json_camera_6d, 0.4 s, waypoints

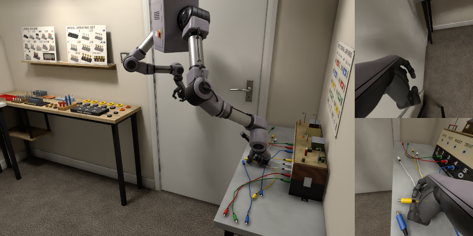R 364 216 1238, -27 76 59, 82 -13 55, 4, tips 17 33 108, 22 60 109, 5 44 74, -11 40 66, -27 38 60. L 0 -124 1760, -45 87 21, -85 -35 -39, 10, tips 15 -29 108, 22 -64 110, 5 -44 74, -11 -40 66, -27 -38 59. Base. Camera 646, -3 -93 -35
{"right": {"position": [0.364, 0.216, 1.238], "rotation": [-0.500, -0.633, 0.590, 0.821, -0.132, 0.555], "gripper": 0.004, "thumb": [0.017, 0.033, 0.108], "index": [0.022, 0.060, 0.109], "middle": [0.005, 0.044, 0.074], "ring": [-0.011, 0.040, 0.066], "little": [-0.027, 0.038, 0.060]}, "left": {"position": [0.000, -0.124, 1.760], "rotation": [0.261, 0.357, -0.897, -0.854, -0.348, -0.387], "gripper": 0.010, "thumb": [0.015, -0.029, 0.108], "index": [0.022, -0.064, 0.110], "middle": [0.005, -0.044, 0.074], "ring": [-0.011, -0.040, 0.066], "little": [-0.027, -0.038, 0.059]}, "base": [0.000, 0.000, 0.000]}

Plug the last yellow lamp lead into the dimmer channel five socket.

{"right": {"position": [0.361, 0.221, 1.238], "rotation": [-0.496, -0.634, 0.593, 0.822, -0.123, 0.556], "gripper": 0.000, "thumb": [0.016, 0.036, 0.109], "index": [0.022, 0.053, 0.110], "middle": [0.005, 0.044, 0.074], "ring": [-0.012, 0.040, 0.066], "little": [-0.027, 0.038, 0.059]}, "left": {"position": [-0.001, -0.123, 1.760], "rotation": [0.261, 0.357, -0.897, -0.853, -0.349, -0.387], "gripper": 0.011, "thumb": [0.015, -0.029, 0.109], "index": [0.023, -0.064, 0.110], "middle": [0.005, -0.044, 0.074], "ring": [-0.012, -0.041, 0.066], "little": [-0.027, -0.038, 0.059]}, "base": [0.000, 0.000, -0.001]}
